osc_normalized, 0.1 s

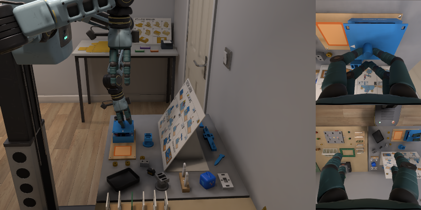R 343 -337 1291, 0 0 -100, 0 100 0, 112, tips 19 -66 131, 19 66 131, -19 66 131, -19 -66 131. L 336 80 896, 26 -1 -97, 1 100 -1, 16, tips 19 14 130, 19 -18 130, -19 -4 131, -19 6 130. Base. Camera 388 -1146 1572, 7 90 -43, 100 -7 2

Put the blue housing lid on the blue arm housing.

[0.000, 0.000, 0.000, 0.000, 0.000, 0.000, -1.00, 0.000, 0.000, 0.000, 0.000, 0.000, 0.000, 0.000, 0.000, 0.000, 0.000, 0.000, 0.000, 0.003, -0.003, -0.014, 0.005, 0.001, 0.000, 0.99, 0.000, 0.000, 0.000, 0.000, 0.000, 0.000, 0.000, 0.000, 0.000, 0.000, 0.000, 0.000, 0.000, 0.000, 0.000]
